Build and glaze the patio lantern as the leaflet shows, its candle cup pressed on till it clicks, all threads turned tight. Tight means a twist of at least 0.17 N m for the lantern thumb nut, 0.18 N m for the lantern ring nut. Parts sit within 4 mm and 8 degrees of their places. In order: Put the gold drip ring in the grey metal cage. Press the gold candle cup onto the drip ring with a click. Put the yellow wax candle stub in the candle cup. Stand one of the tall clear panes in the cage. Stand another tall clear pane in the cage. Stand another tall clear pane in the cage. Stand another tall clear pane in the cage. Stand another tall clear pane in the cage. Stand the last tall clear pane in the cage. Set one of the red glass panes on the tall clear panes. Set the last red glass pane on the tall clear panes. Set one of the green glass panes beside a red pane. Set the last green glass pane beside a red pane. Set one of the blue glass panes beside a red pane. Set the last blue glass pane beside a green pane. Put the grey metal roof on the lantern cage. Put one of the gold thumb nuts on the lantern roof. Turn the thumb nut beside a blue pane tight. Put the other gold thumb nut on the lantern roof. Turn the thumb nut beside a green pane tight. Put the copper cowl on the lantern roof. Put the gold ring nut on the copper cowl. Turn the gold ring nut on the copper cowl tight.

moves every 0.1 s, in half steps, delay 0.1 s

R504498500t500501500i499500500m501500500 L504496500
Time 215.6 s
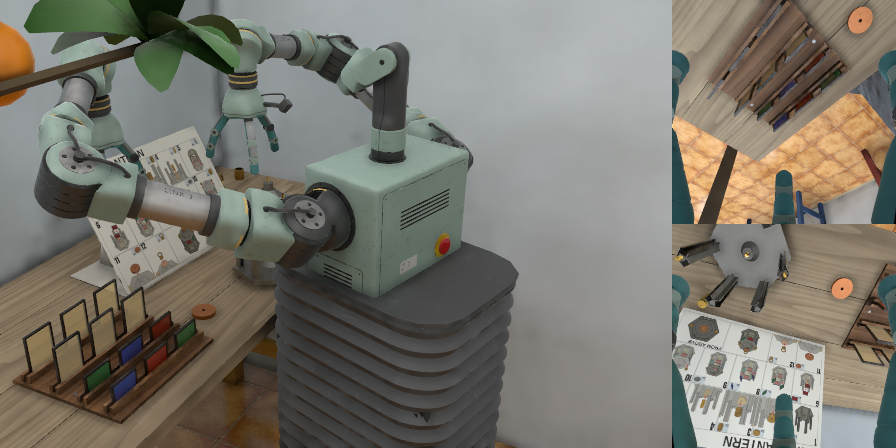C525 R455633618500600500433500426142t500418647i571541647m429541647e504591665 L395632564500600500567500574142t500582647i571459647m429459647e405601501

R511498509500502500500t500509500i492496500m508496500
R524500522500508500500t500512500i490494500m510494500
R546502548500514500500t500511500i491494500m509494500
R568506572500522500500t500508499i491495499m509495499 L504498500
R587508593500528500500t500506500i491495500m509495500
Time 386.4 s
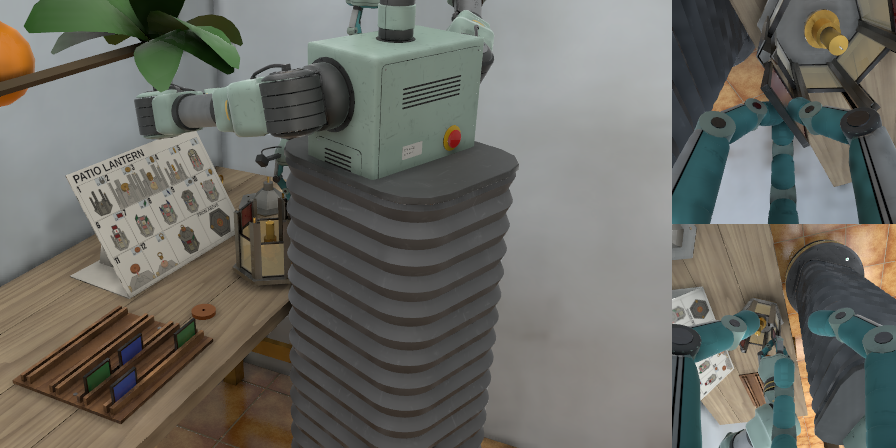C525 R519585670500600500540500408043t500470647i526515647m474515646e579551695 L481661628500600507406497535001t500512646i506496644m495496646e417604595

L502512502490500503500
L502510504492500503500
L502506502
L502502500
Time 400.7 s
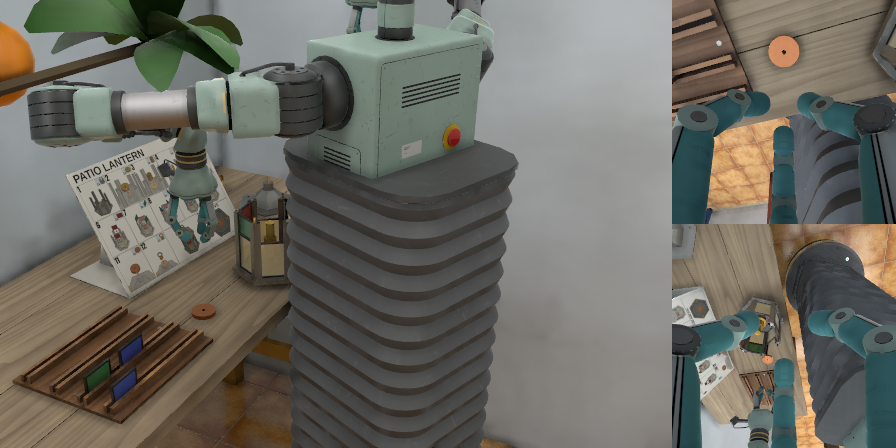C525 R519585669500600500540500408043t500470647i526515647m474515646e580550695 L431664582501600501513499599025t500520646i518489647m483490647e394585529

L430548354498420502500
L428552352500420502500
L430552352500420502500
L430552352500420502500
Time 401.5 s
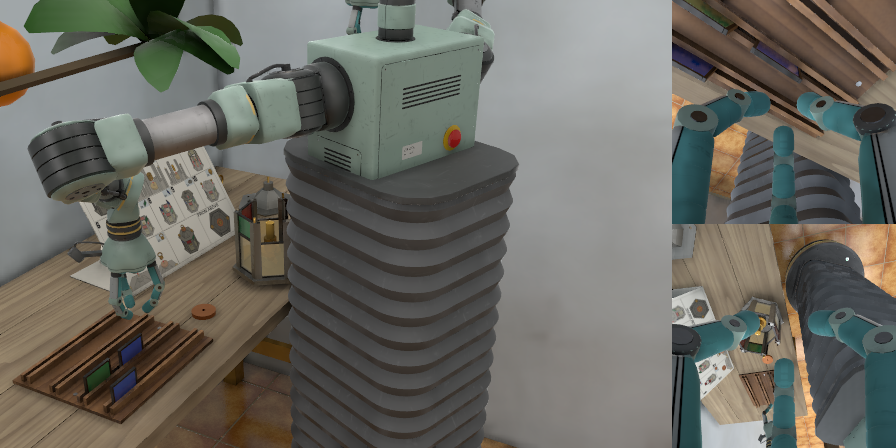C525 R519585669500600500540500408043t500470647i526515647m474515646e579551695 L408681537501600500433501574025t500520646i518489647m483490647e414585479

L440544377500434502500e546494456
L458542406500450502500
L473540440500468502500
L488528471500484502500
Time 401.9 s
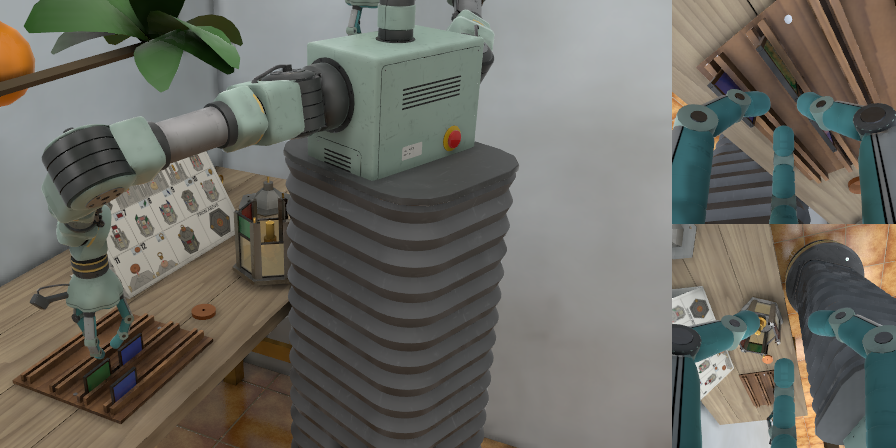C525 R519585669500600500540500408043t500470647i526515647m474515646e579551695 L399688519500600500412500548025t500520646i518489647m483490647e423584470

L497516490
hold
hold
L504498498500500500500
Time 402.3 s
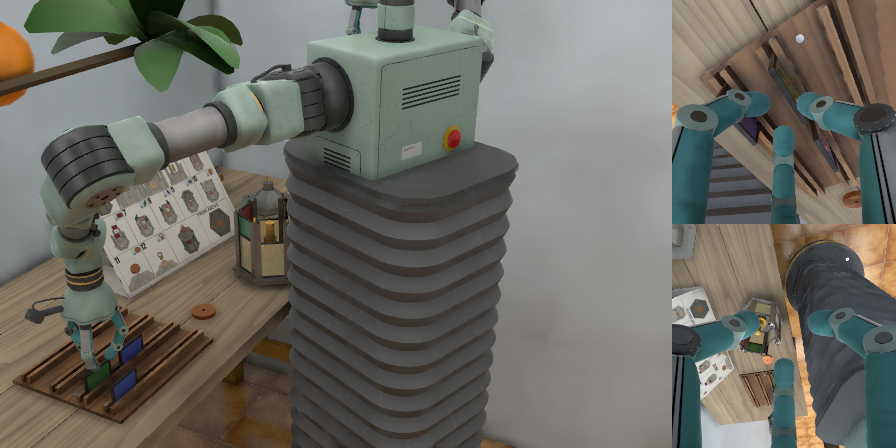C525 R519585669500600500540500408043t500470647i526515647m474515646e579551695 L398691516500600500410500543025t500520646i518489647m483490647e422584471

hold
hold
L502512500
L500528500t500496500i496502500m503502500
L500542500t500495500i495503500m504503500
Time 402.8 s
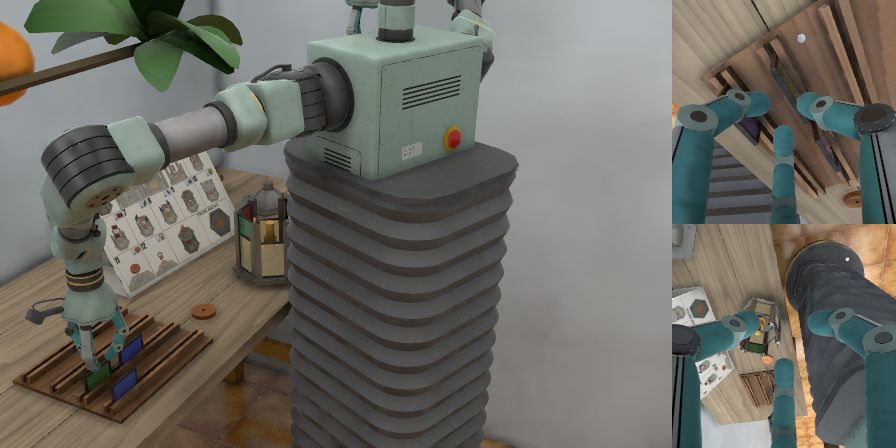C525 R519585669500600500540500408043t500470647i526515647m474515646e579551695 L398692516500600500410500543025t500520646i518489647m483490647e422584471

L500544500
L502532500t500495500i495503500m504503500
Lt500495500i495503500m504502500
Li495503500m504502500
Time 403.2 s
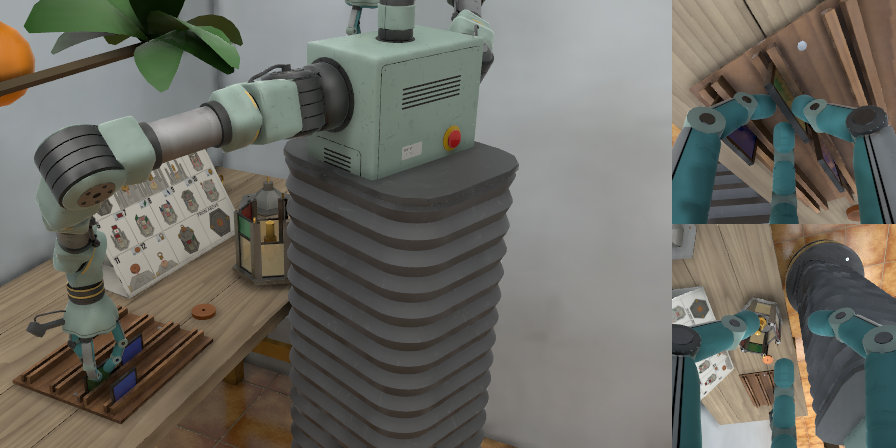C525 R519585669500600500540500408043t500470647i526515647m474515646e579551695 L397698516500600500410500543016t500516646i514492647m486492647e418586475

L502498500t500501500i495503500m505503500
Lt500501500i494504500m505503500
Li494504499m505503500
Lm506504499
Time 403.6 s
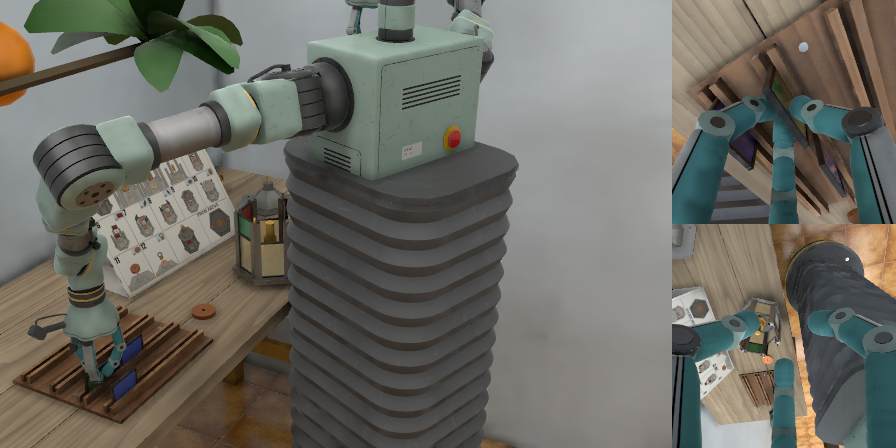C525 R519585669500600500540500408043t500470647i526515647m474515646e579551695 L397699516500600500410500543008t500514647i509494648m491494647e418586475

Lt500494497i493505495m507504496
Lt500486493i484510488m516509489
Lt500479488i475515479m524514480
L502494500t500478487i474515478m525515479
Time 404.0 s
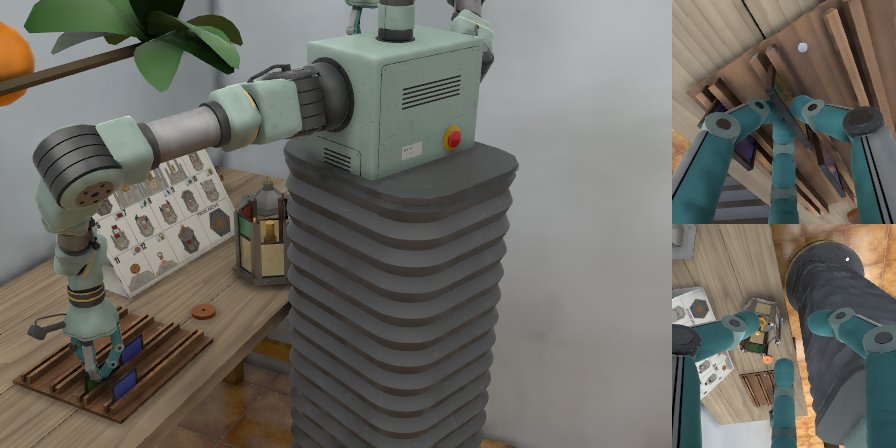C525 R519585669500600500540500408043t500470647i526515647m474515646e579551695 L397699516500600500410500543003t500514647i506496647m494496647e417586476

L504476500t500479488
L504454500
L504430502e529480468
L507416511500504500500
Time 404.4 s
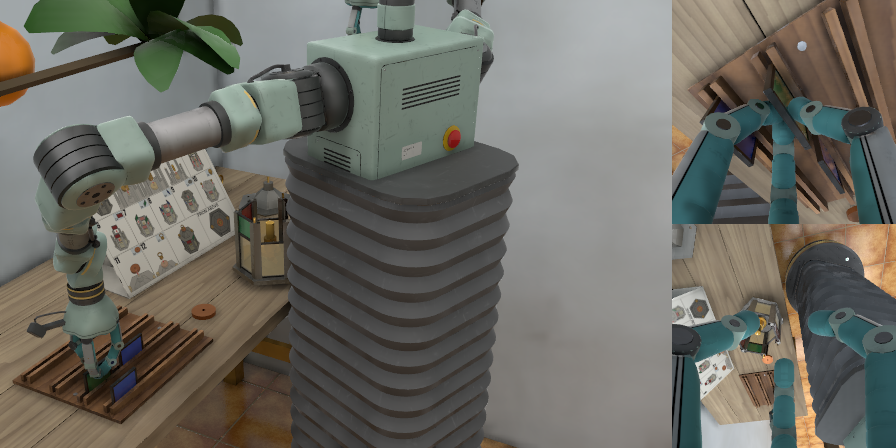C525 R519585669500600500540500408043t500470647i526515647m474515646e579551695 L397697516500600500410500543001t500513646i505496646m495496646e419586474

L519412540500516500500
L532416573500532500500
L547418608500548500500
L556416629500556500500
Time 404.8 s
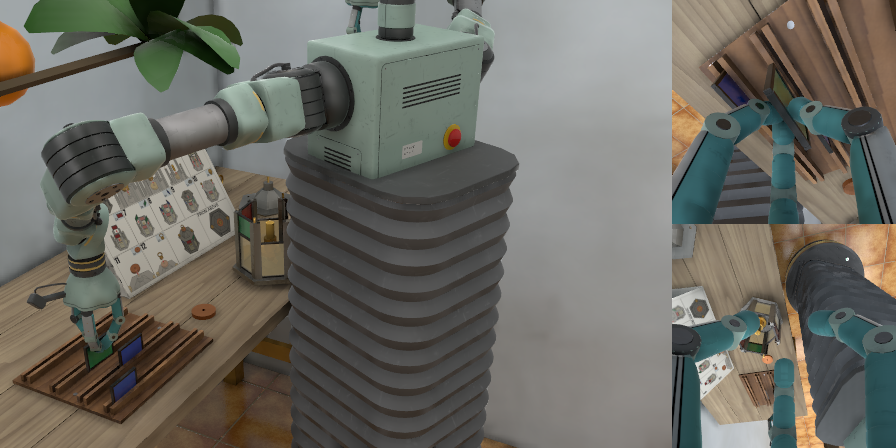C525 R519585669500600500540500408043t500470647i526515647m474515646e579550695 L399685521500600500413500549001t500513646i505496646m495496646e423582470

L561414641500562500500
L560412643500562500500
L562412644500564500500
L562412644500564500500
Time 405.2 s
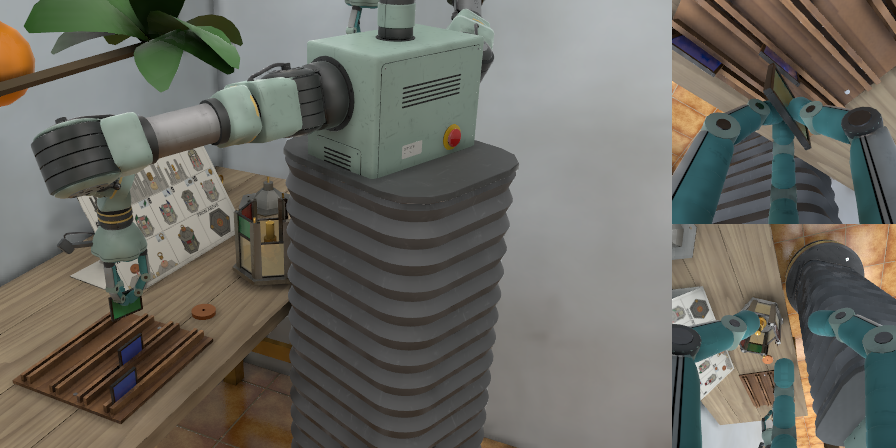C525 R519585669500600500540500408043t500470647i526515647m474515646e579550695 L408672541500600500432500573001t500513646i505496646m495496646e416584478

L564414644500564500500
L564416646500564500500
L568420646500564500500
L572428646500564500500e432482687
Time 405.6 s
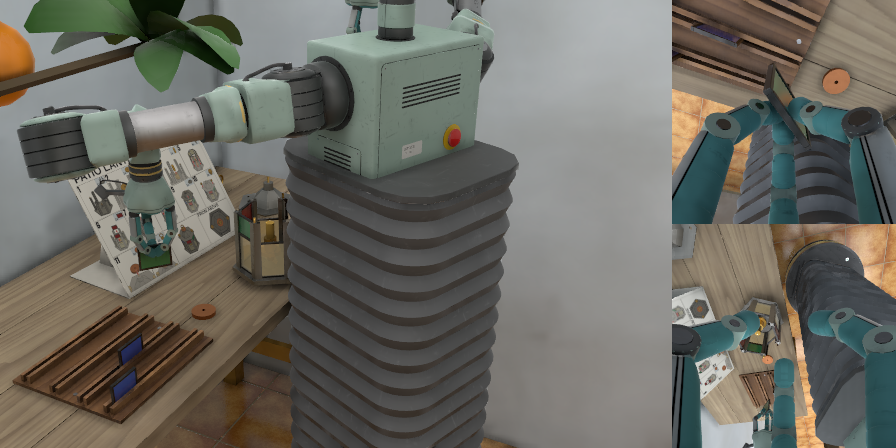C525 R519585669500600500540500408043t500470647i526515647m474515646e579550695 L417659564500600500460500592001t500513646i505496646m495496646e403586496

L582442645500566498500
L590456644500566498500
L601474643500566496500
L609488641500566496500
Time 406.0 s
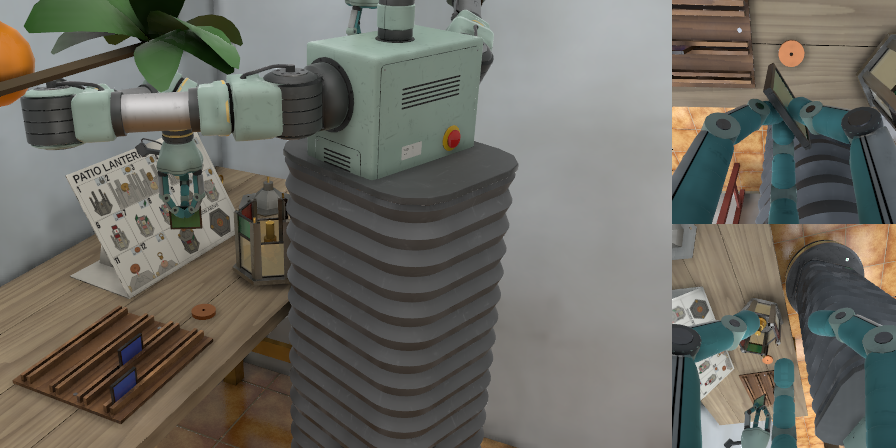C525 R519585669500600500540500408043t500470647i526515647m474515646e579551695 L428650586500600500494500600001t500513646i505496646m495496646e394583526

L615504636500564494500
L617514634500564494500
L618518632500564494500
L618518632502564494500
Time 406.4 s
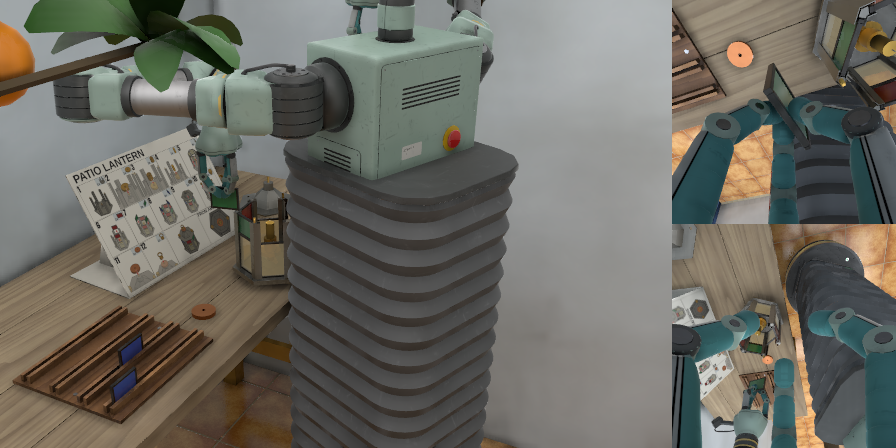C525 R519585670500600500540500408043t500470647i526515647m474515646e579551695 L445649608503600499529500596001t500513646i505496646m495496646e396583558

L620518632502564494500
L618518628502562494500
L611520619500560494500
L598522606500554494500
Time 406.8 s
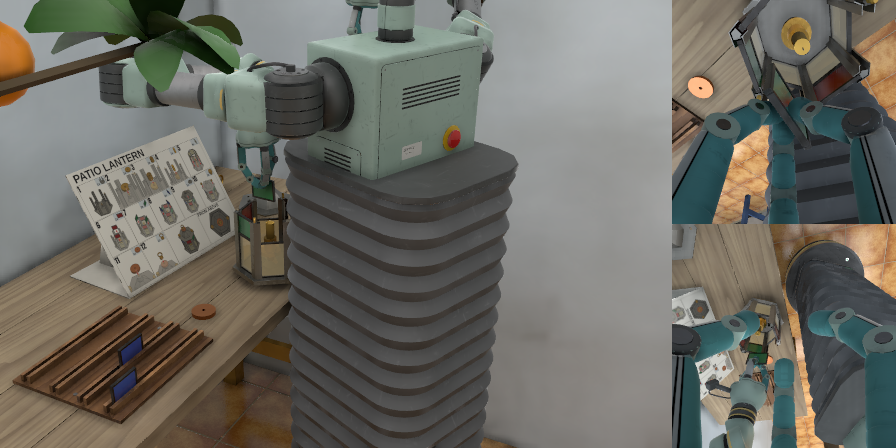C525 R519585670500600500540500408043t500470647i526515647m474515646e580551695 L461652626505600498556499583001t500513646i505496646m495496646e407585586

L570530576500538496500
L542538546502522498500
L519532518
hold
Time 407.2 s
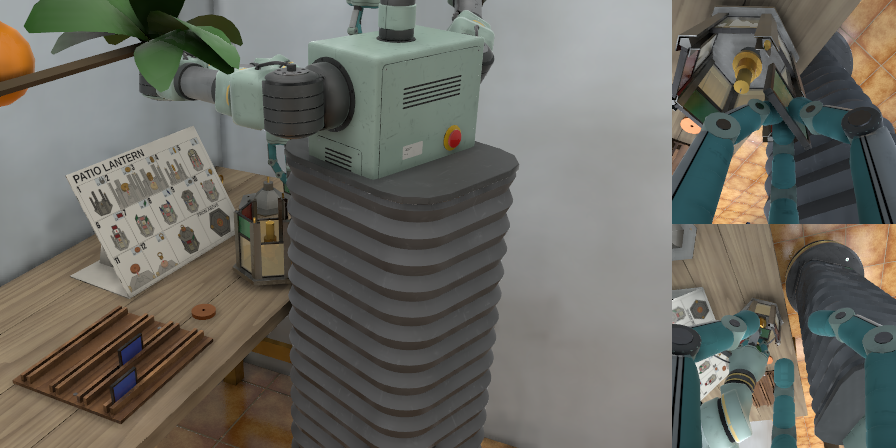C525 R520585670500600500540500408043t500470647i526515647m474515646e579551695 L477657643506600495577498564001t500513646i505496646m495496646e419587601

hold
hold
hold
hold
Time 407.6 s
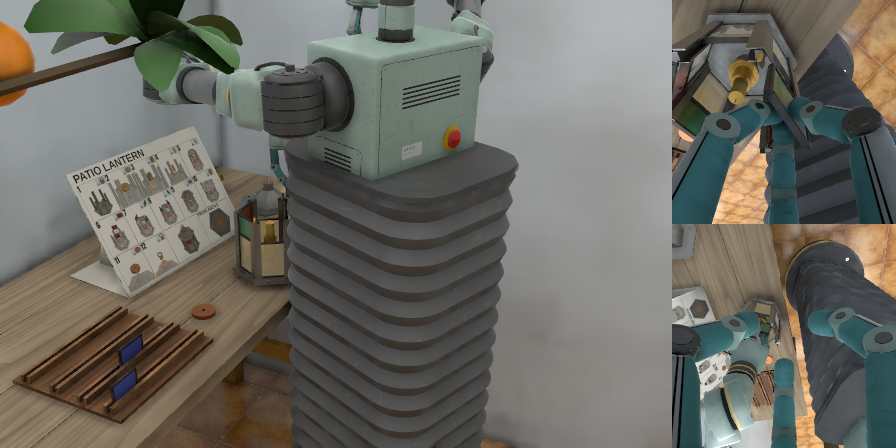C525 R519585669500600500540500408043t500470647i526515647m474515646e579551695 L477660644506600496578497563001t500513646i505496646m495496646e420589602

L498498498
L496500496498500502500
L494502496
L494506496
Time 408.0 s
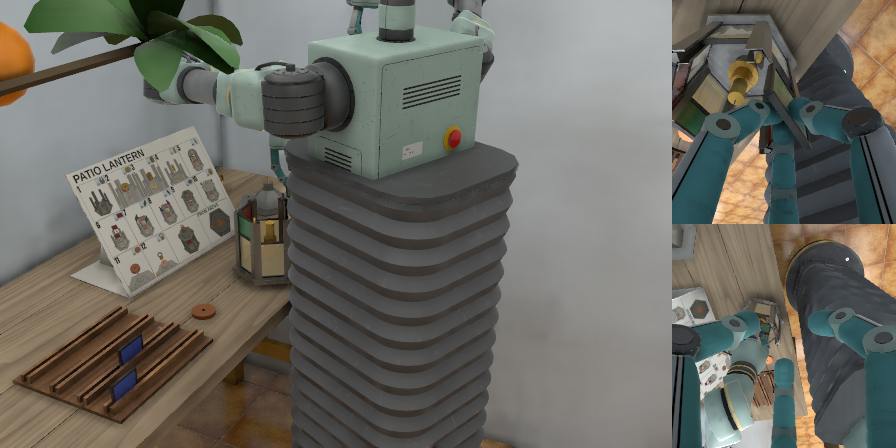C525 R519585670500600500540500408043t500470647i526515647m474515646e579551695 L477660644506600496578497563001t500513646i505496646m495496646e420589602

L496510496
L498512498
L498510500
L498508502502500502500
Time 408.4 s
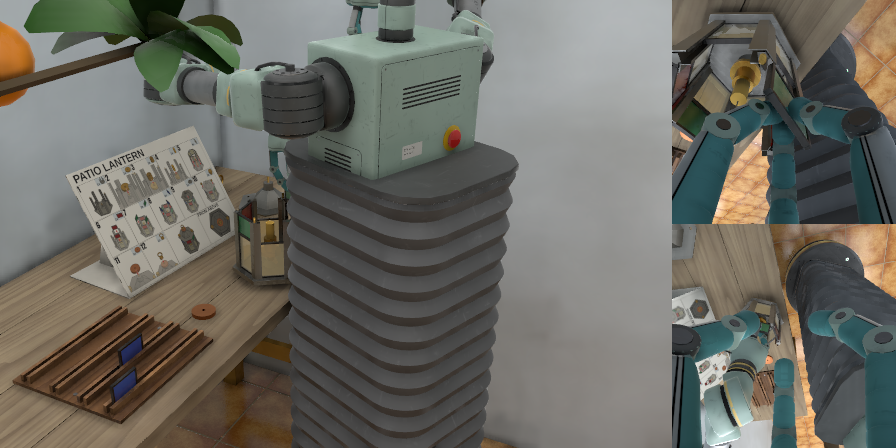C525 R519585670500600500540500408043t500470647i526515647m474515646e579551695 L476661644506600495578499563001t500513646i505496646m495496646e420589602

L500506498504500502500
L502508496506500504500
L505510492507500507500
L505512492509500507500
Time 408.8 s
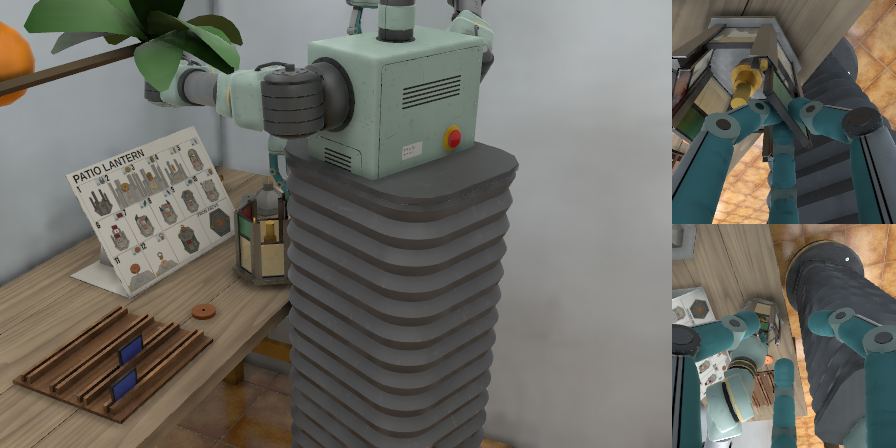C525 R519585670500600500540500408043t500470647i526515647m474515646e579551695 L476663644505600496578499563001t500512646i505496646m495496646e421590602

L505508492
L502504494506500502500
hold
hold
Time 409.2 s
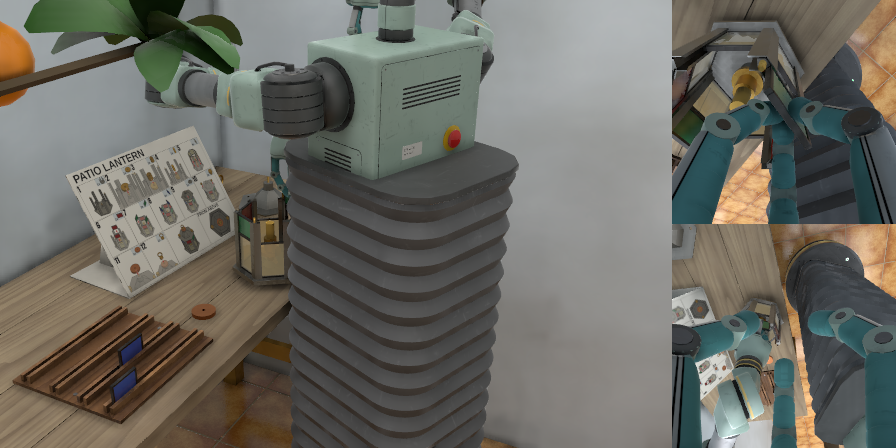C525 R519585670500600500540500408043t500470647i526515647m474515646e579551695 L477665644501600500578499563001t500512646i505496646m495496646e421591603

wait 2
L500500496
L500512496
L500526496
L500542498
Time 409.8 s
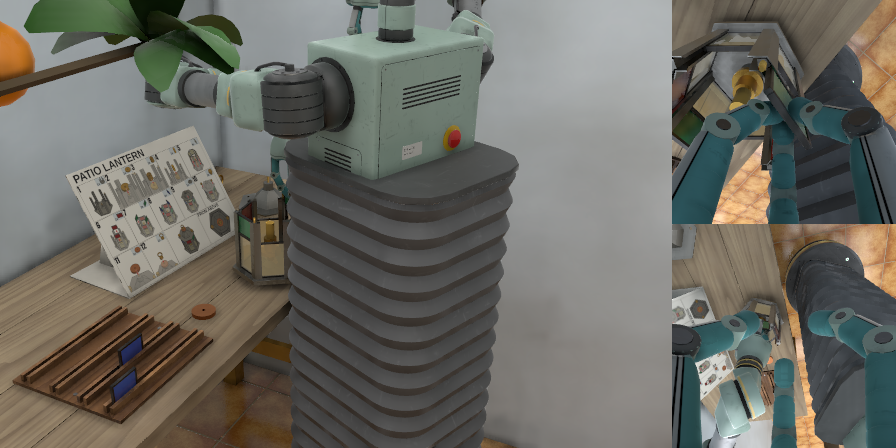C525 R519585670500600500540500408043t500470647i526515647m474515646e579551695 L477665644501600501578499563001t500512646i505496646m495496646e421591603

L502548498
L502542498
L502532498i475515479m523514480
L502518498t500486492i483511486m516510486
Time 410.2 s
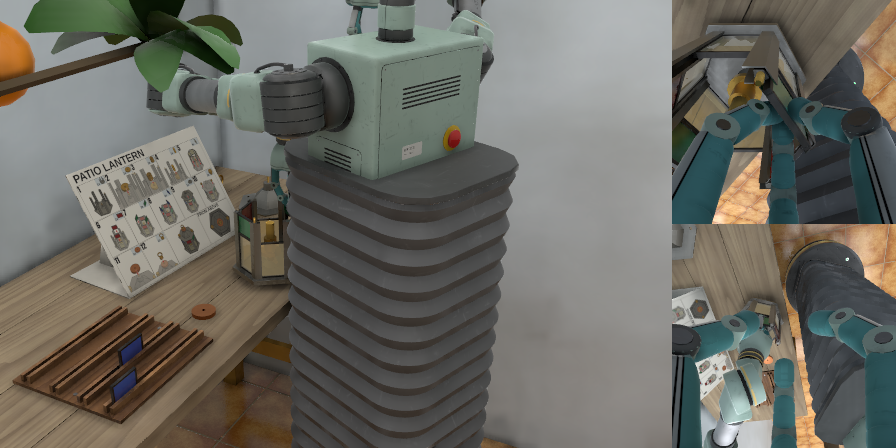C525 R519585670500600500540500408043t500470647i526515647m474515646e579551695 L476672644501600501578499563001t500512646i505496646m495496646e422596602

Lt500497498i498502496m502502496
L502502498t500504500i509496500m492496500
Lt500506501i510496501m491496501
Lt500506502i511496502m490497502
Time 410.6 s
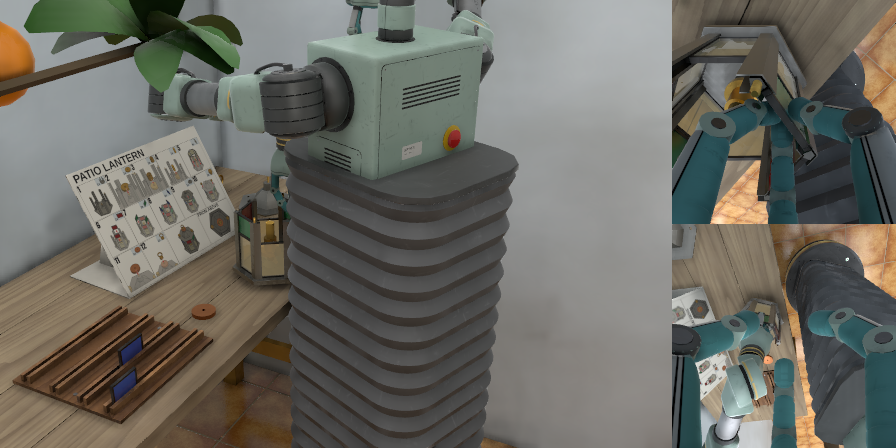C525 R519585670500600500540500408043t500470647i526515647m474515646e580551695 L477675644501600501578499563005t500513645i507494645m493494645e422597602

Lt500503501i509497501m492498502
Li503499500m497499500
L498498496i499500500m501500500
Lt500499500i498501500m501500500
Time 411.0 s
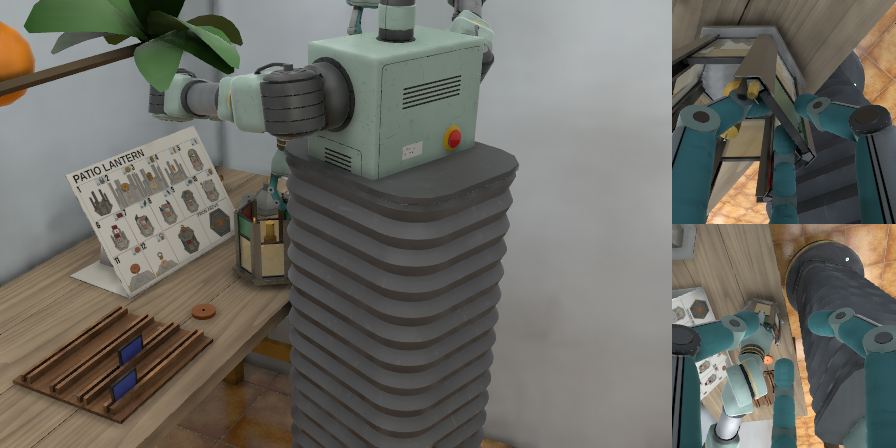C525 R519585670500600500540500408043t500470647i526515647m474515646e579551695 L477675644501600501578498563021t500518647i517490647m484491646e422598602

hold
L498498496
L497498494
hold
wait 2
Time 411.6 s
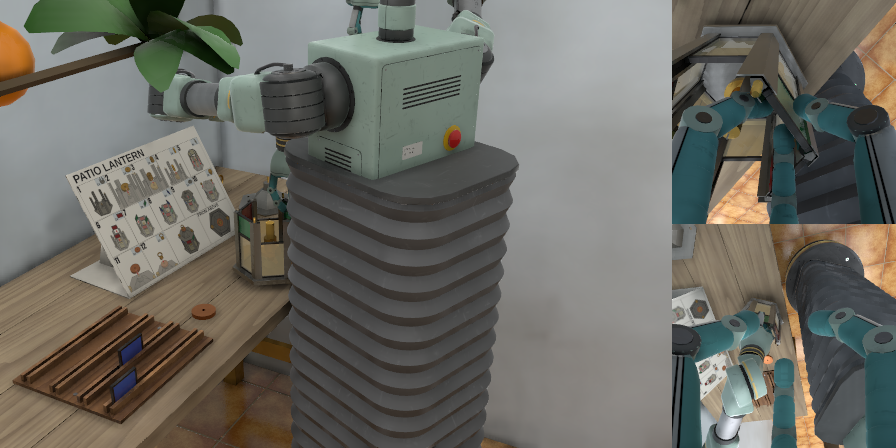C525 R519585670500600500540500408043t500470647i526515647m474515646e579551695 L476675644501600501578498563019t500517647i516491647m484491647e422598602

hold
L500474496t500503500i502499500m498499500
L498452494500498502500
L486432475498488502500t500503500
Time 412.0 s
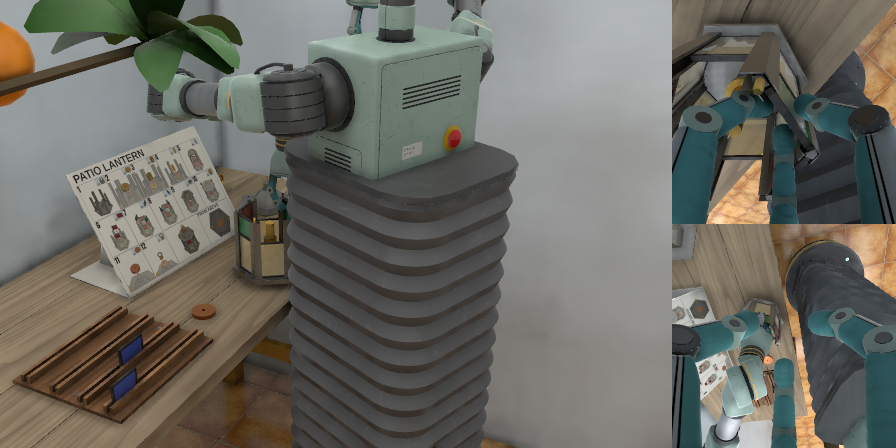C525 R519585670500600500540500408043t500470647i526515647m474515646e579551695 L476674643501600501578498563021t500518647i516491647m484491647e421597602

L470428447498474502500
L443442409498454502500
L424458379500438500500
L409476358500428500500
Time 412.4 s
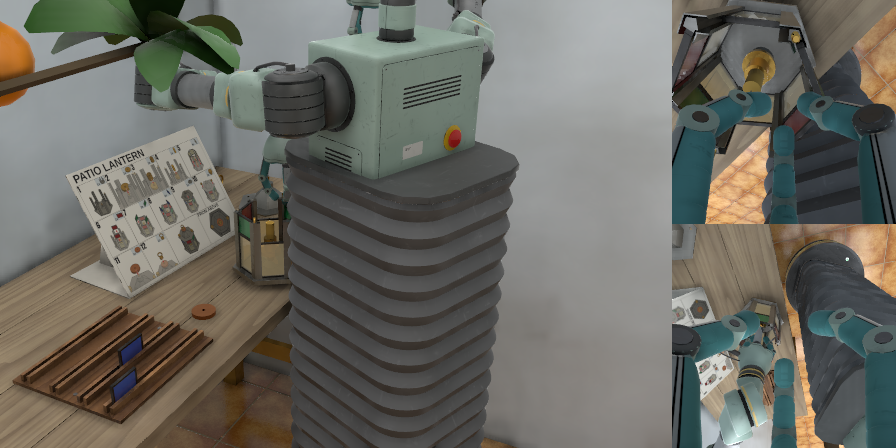C525 R519585670500600500540500408043t500470647i526515647m474515646e579551695 L471664636500600500568500573024t500521647i517490647m483490647e416591598

L406488348500422500500
L406500348498422500500
L406512348498420500500
L408524350498420500500
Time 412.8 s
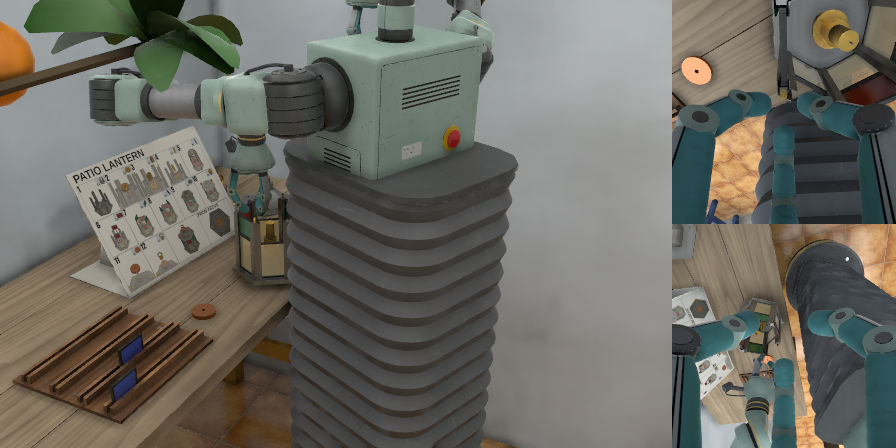C525 R519585669500600500540500408043t500470647i526515647m474515646e579551695 L456663613500600501533499594024t500521647i517490647m483490647e402591576

L408536350498420500500
L410544352498422500500
L410548352500422502500
L410550352500422502500
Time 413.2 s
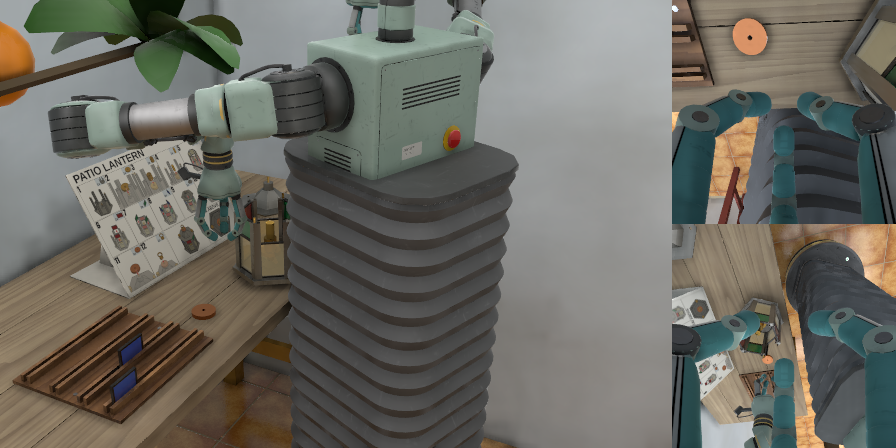C525 R519585670500600500540500408043t500470647i526515647m474515646e580551695 L442668591501600500491500600024t500521647i517490647m483490647e395596545

L410550352500422502500
L410550354498422500500
L410550354498422500500
L410550354498422500500
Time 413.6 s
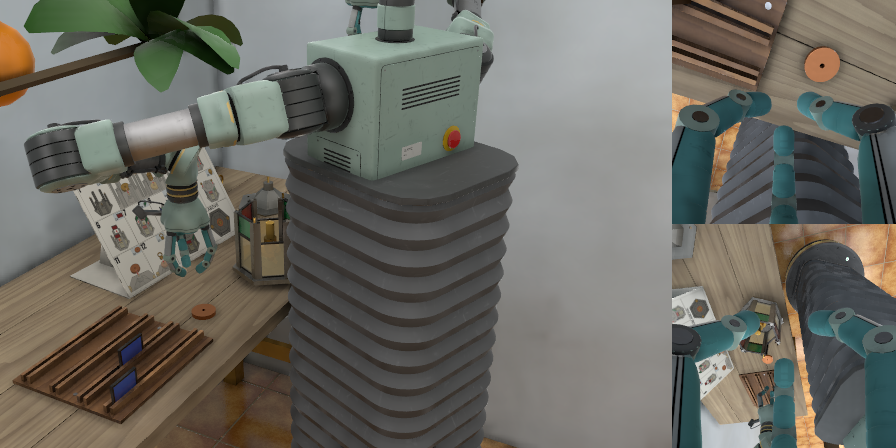C525 R519585669500600500540500408043t500470647i526515647m474515646e580551695 L428676568501600500451500587024t500521647i517490647m483490647e398597511

L412550356500422502500
L415548363500426502500
L420544373500432502500
L440542403500448502500
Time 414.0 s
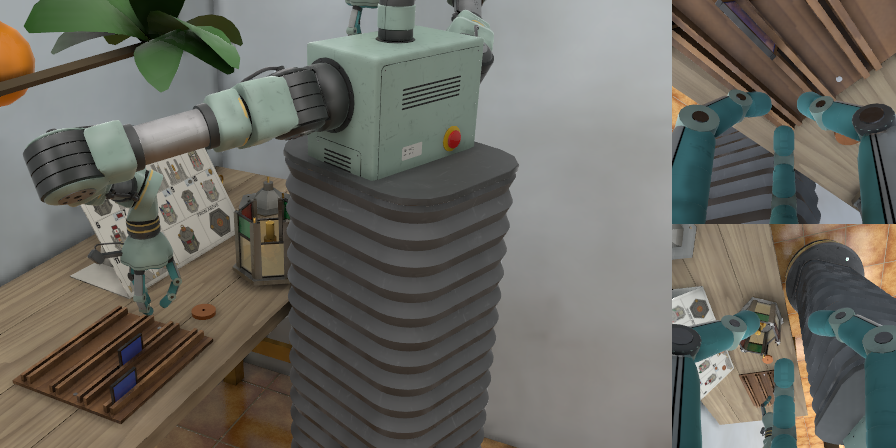C525 R519585669500600500540500408043t500470647i526515647m474515646e579551695 L414684547501600500420500560024t500521647i517490647m483490647e408591488

L461540435500466502500
L483530468500482502500
hold
hold
